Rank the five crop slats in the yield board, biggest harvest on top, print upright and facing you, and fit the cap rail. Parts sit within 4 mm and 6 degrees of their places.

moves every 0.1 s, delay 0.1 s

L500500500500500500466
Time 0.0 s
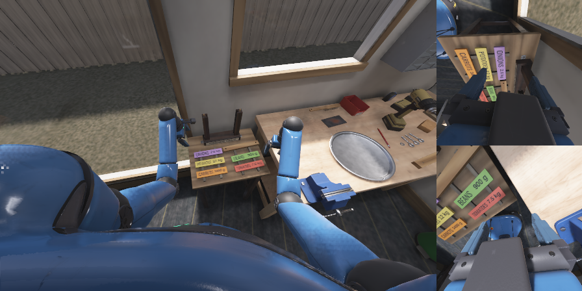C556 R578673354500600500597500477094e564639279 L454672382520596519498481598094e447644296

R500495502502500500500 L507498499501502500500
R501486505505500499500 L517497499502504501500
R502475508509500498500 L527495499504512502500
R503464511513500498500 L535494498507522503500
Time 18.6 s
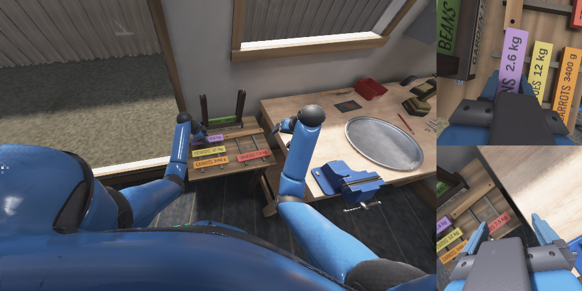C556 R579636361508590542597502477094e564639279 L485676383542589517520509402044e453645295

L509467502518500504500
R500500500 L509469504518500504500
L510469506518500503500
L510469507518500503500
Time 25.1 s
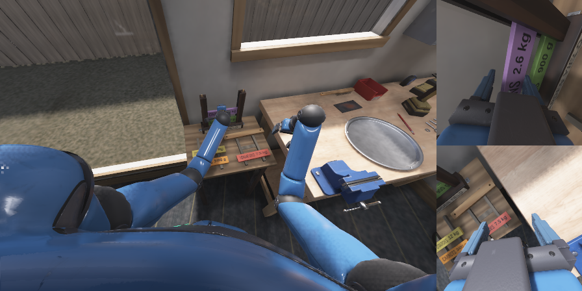C556 R579636361508590542597502477094e564639280 L505659425497557582511582444060e472636305

L499509501482493502500
L499506500483494502500
L499505499487495502500
L500504497492497501500
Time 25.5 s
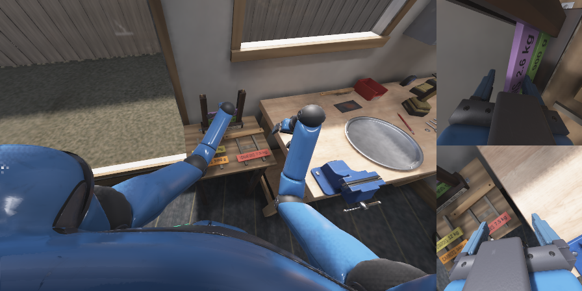C556 R579636361508590542597502477094e564639280 L504662425488575566515567427060e477627314

L501503495496499501500
L501501494
L501497488
L502489476
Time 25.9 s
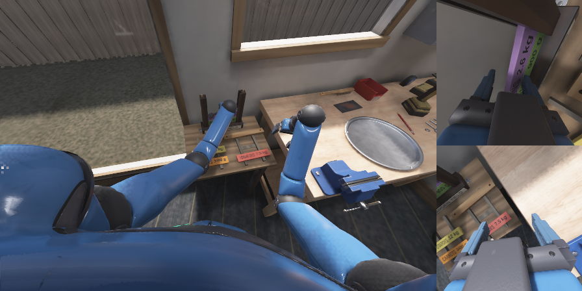C556 R579636361508590542597502477094e564639280 L505663422487577563515564425060e478628313

L501484464498501497500
L497484453493502493500
L493488447489503491500
L490494445487503489500
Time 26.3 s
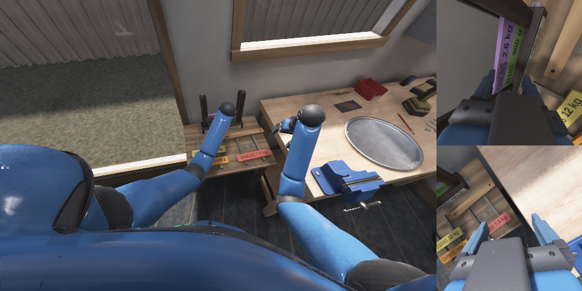C556 R579636361508590542597502477094e564639280 L504656402496583556518556419060e473637303

L487499444486503488500
L485503444486503488500
L484507445486503488500
L483510445486503488500
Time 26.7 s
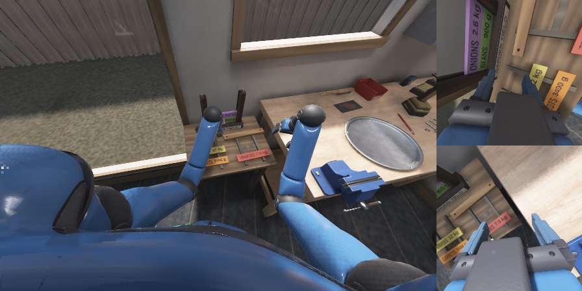C556 R579636361508590542597502478094e564639280 L498657378514591538523535409060e464645292

L482514446485504488500
L482519449485504488500
L483525453486503489500
L486530460488503490500
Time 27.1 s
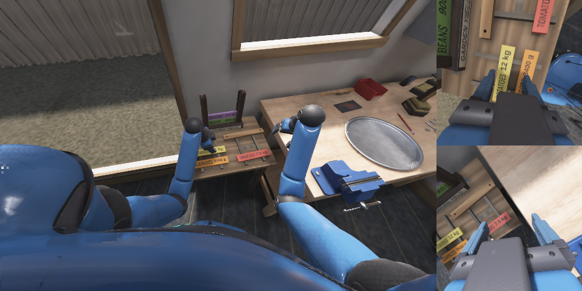C556 R579636361508590542597502477094e564639280 L490665355532593518521511403060e455650278

L490531471491502492500
L495526484495501495500
L499518493497501498500
L500508498
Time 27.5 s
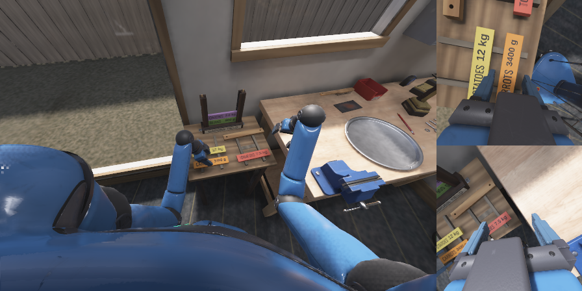C556 R579636361508590542597502477094e564639280 L488677347540591508519500402060e452652269

hold
hold
L501506500
L503512501
